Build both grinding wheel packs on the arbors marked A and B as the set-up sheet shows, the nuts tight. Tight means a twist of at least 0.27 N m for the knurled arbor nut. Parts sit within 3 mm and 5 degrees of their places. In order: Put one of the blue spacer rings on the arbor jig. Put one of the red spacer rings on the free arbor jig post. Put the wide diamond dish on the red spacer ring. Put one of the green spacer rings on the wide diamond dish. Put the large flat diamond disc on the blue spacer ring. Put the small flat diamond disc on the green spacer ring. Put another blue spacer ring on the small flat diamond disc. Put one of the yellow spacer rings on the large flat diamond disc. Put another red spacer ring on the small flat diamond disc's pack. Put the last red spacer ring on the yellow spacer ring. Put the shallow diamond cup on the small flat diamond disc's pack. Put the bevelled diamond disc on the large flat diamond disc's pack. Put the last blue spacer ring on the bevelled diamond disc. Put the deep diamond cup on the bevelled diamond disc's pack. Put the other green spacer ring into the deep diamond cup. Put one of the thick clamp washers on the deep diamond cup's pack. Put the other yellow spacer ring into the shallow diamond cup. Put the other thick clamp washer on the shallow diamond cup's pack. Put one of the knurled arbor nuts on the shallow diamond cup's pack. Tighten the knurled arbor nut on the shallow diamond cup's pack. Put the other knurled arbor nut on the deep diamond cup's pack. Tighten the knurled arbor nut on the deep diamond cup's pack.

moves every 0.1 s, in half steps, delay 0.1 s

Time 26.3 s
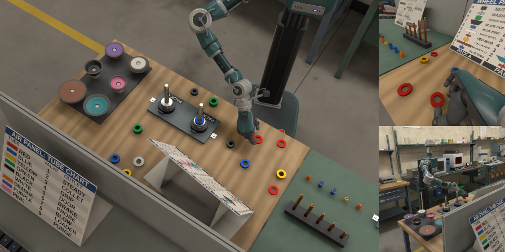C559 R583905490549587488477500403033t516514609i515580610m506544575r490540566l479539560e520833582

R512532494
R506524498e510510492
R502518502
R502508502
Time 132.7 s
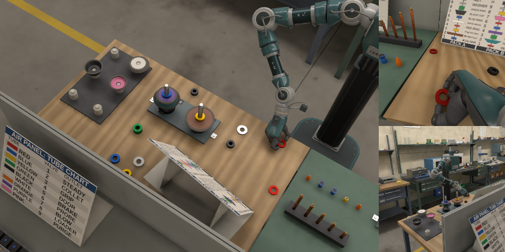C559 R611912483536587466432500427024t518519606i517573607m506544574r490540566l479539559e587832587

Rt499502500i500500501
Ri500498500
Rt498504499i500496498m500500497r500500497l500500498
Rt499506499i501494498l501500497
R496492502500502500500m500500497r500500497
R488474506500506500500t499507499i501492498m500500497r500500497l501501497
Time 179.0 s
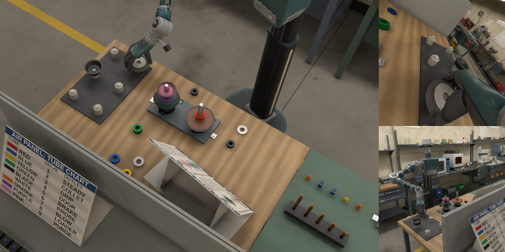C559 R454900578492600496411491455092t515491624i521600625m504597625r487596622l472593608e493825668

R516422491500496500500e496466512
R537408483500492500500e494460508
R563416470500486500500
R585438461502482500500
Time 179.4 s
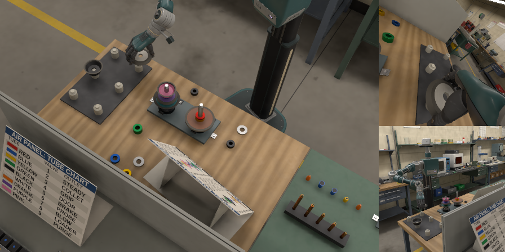C559 R458885575492600495413491452092t515491624i521599625m504597625r487596622l472593608e492819670

R600458453502480500500
R604466447500478500500
R606472445500476500500
R604472441500476500500e484504449
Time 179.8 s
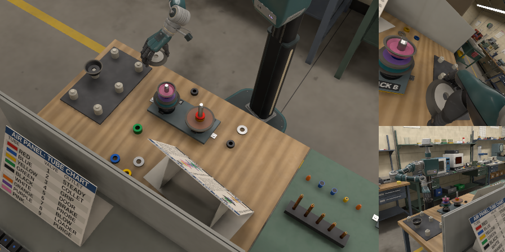C559 R477877566493600494420491440092t515491624i521599625m504597625r487596622l472593608e490819667

R600472435500478500500e480502435
R594470429500478500500
R589472421500478500500
R583470415500478500500
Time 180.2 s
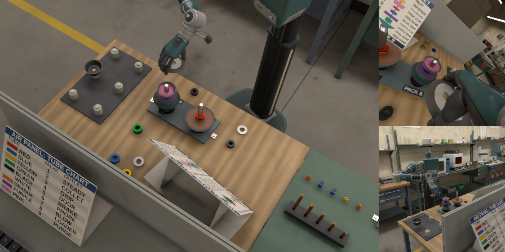C559 R496871553493600493431491428092t515491624i521599625m504597625r487596622l472593608e487820654

R575472408500478498500e493498398
R569472406500478498500e499494396
R563474402500478500500t499517503m501494500r501496500e505492394
R561474400500480500500e511496396
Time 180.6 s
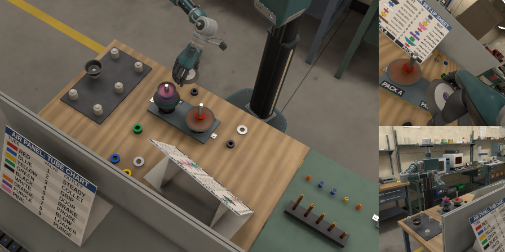C559 R510866535495600493442491419092t515491624i521599625m504597625r487596622l472593608e485820633

R557474398500480500500e517488396
R557474398500480500500e523488401
R553484402498480500500e527492411
R549496411498482500500e528498423
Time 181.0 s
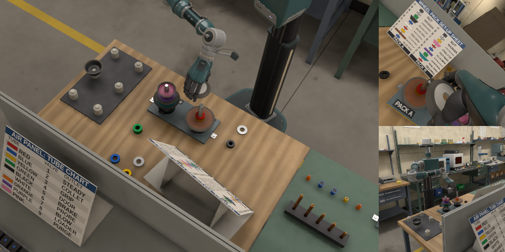C559 R521861514496600493454492411092t515491624i521599625m504597625r487595621l472593608e488819612

R534518441498488502500
R519530473
R504528494
R502512500
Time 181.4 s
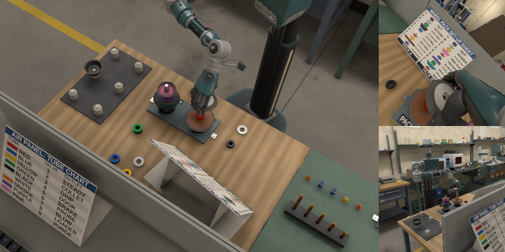C559 R527865504496600492461491409092t515491624i521599625m504597625r487595621l472593608e493820601

hold
hold
R490506496500500498500
R480514489
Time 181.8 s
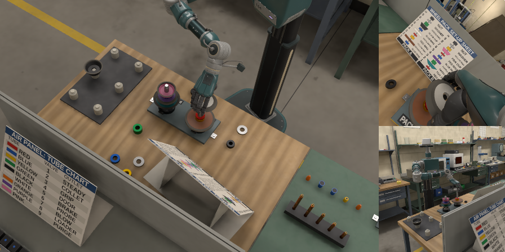C559 R527866503496600491461491409092t515491624i521599625m504597625r487595621l472593608e493821601

R480518489500500498500
R492518494
R500520500
R502520500
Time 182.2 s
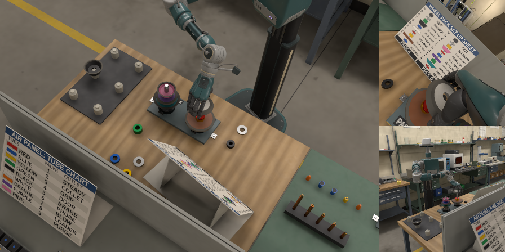C559 R523870502498600491461491408092t515491624i521599625m504597625r487595621l472593608e493823602

R502520500t500516503r501495501
R502520500
R502520500498500494500
R500518500494498488500r501497500
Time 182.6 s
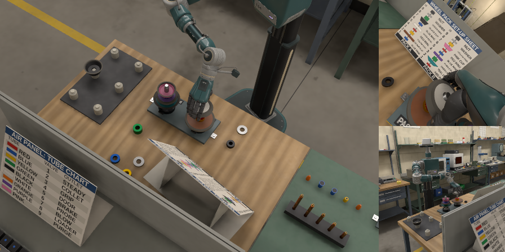C559 R523874502498600491461491408092t515490624i521599625m504596625r487595622l472593608e494825602

R500518502491498478500
R500520502487496472500e493524538
R498524502487496468500e495526540
R498526502485496468500e497528540
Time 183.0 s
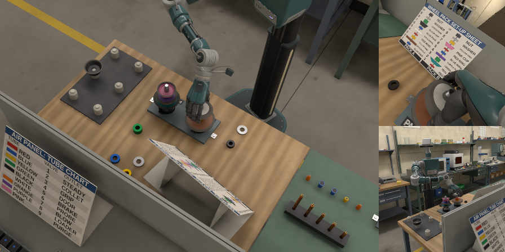C559 R523878502514598485461491408092t515490624i521598625m504595625r488594622l472593608e493830607

R498526502485498468500
R498526502487498470500
R498530500493498480500t499516503i499488501m500497500r500498500
R500534500
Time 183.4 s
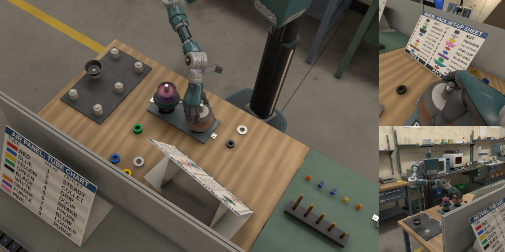C559 R524883502535591477461491408090t515491624i521599625m504594625r488592622l472593608e493835615

R500530500498500498500
R500520500
R500510500
R500504500
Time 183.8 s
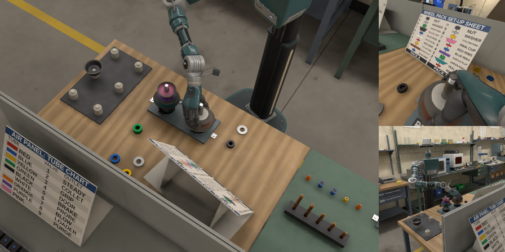C559 R524888502537590475461491408090t515491624i521598625m504593625r488591622l472593608e494838616

hold
hold
R502498500
hold
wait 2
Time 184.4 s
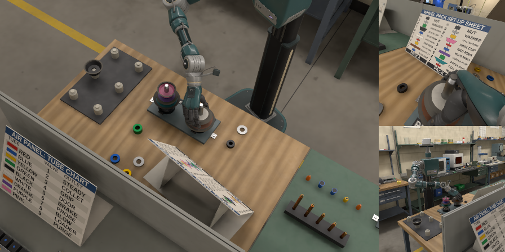C559 R524888502537590476461491408089t515491624i521599625m504593625r488591622l472593608e494839616

R502498500
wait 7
R502500500t499512503i499490502m500500501
Rt500504501i500496501m500499500
Rt500501500i500501500m500500499r500501500
Rt500501500m500501500l500501500
Rt500499500i500501500m500502500r500503500
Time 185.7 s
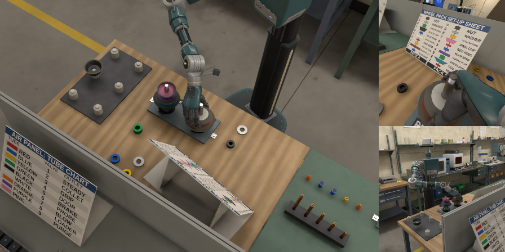C559 R524888502537590476461491408092t515489623i522600625m504593625r488591622l472593608e494839616

Rt500498500i500502500m500503500r500503500l500503499
Rt499496499m500506500r500507500l500505498
Rt499492495i499509497m500515498r500514498l500509496
Rt499489493i499510496m500516497r500516497l500513493
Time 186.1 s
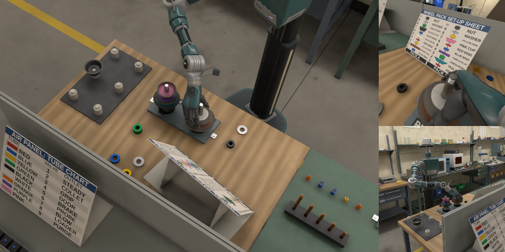C559 R524888502537590476461491408096t515486623i522602625m504597625r488595622l472596607e494839616

Rt500490492m500511497r500513497l500510494
Rt500496497
Rt500503502l500504497
Rt501506504l500503498
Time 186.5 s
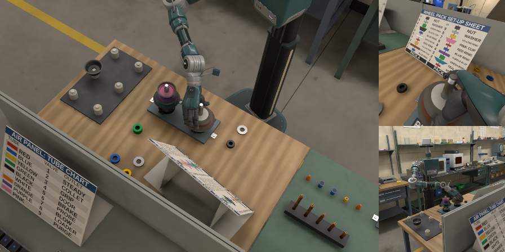C559 R524888502537590475461491408096t515475616i521612621m504612622r488612619l472607600e494839616

Rt500505503l499503498
Rl499503498
Rl500501499
R504496500t500501500
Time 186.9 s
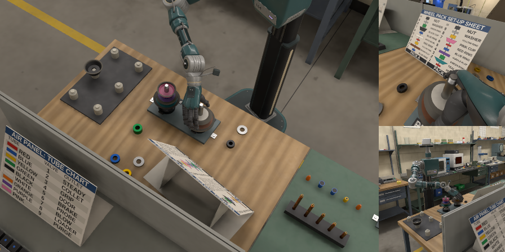C559 R524888502537590475461491408096t515481620i521612621m504612622r488613619l472611598e494839616

R502482500r499500500
R500464500
R500436500
R502414500
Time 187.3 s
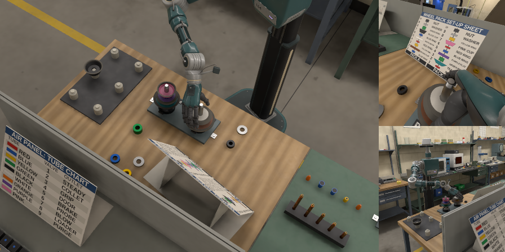C559 R524883502537590475461491408096t515482620i521612621m504612622r487613619l472610598e493837616

R504396498e480446493
R506396500e480440491
R504398500
R504408500
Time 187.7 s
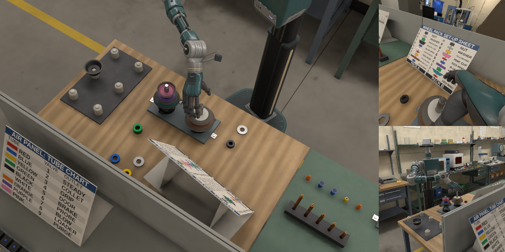C559 R524864502536590475461491408096t515482620i521612621m504612622r487613619l472610598e490828615

R504432500
R504458500
R504482500
hold
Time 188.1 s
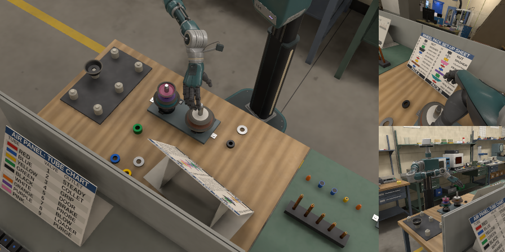C559 R524851502537590476461491408096t515482620i521612621m504612622r487613619l472610598e488820614

hold
hold
B502499502
B507494507
B516487515
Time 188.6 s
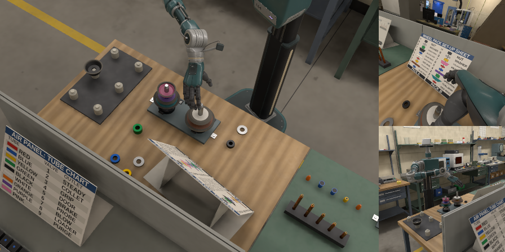C559 R524851502537590476461491408096t515482620i521612621m504612622r487613619l472610598e488820614

B526480524
B536474532
B543469538
B549465543
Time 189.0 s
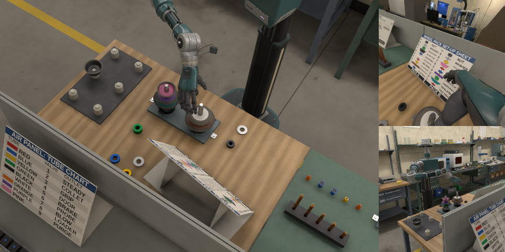C559 R518851496538590478468491406096t515482620i521612621m504612622r487613619l472610598e476820607

B552463547
B554461548
B553462548
B551463546
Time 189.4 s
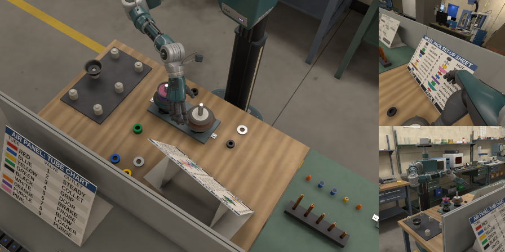C559 R507851485541590483480491402096t515482620i521612621m504612622r487613619l472610598e453820590

B547467542
B541471537
B533476530
B524482523
